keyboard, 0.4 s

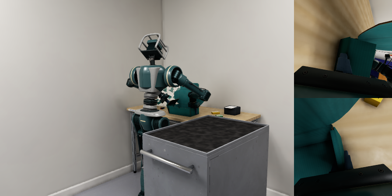R 477 511 2348, 23 94 26, 74 1 -67, 9. L 246 450 2543, 71 69 -16, 55 -68 -49, 0. Base. Camera 533, 0 14 99, 100 3 0

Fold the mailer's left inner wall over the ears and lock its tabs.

R> x9 L> d2 r1 s1 k1 q1 l1 z50
